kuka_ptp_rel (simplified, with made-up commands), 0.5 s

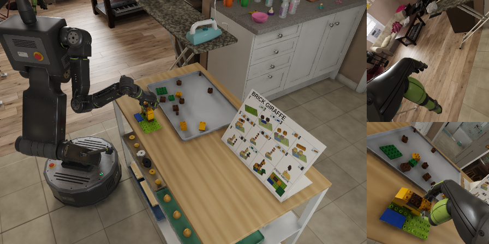R joints -33 3 106 117 59 -93 -29, -53 -575 89, 0 2 -100, 64 -77 -1, 26, tips 15 27 124, 24 67 125, 7 68 125, -10 42 56, -22 42 51. L joints 74 59 -42 122 69 -102 50, 442 260 336, 0 0 -100, -100 0 0, 96, tips 15 12 123, 21 -106 124, 4 -106 125, -13 -107 122, -28 -104 102. Torso joints 442. Base. Camera -1135 -978 1070, 71 15 -69, 20 -98 0

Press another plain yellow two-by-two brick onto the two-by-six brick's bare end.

R: PTP_REL {A1 1.05, A2 -2.67, A3 1.47, A4 1.10, A5 1.53, A6 2.82, A7 -2.47}
R: GRIP(10.6)
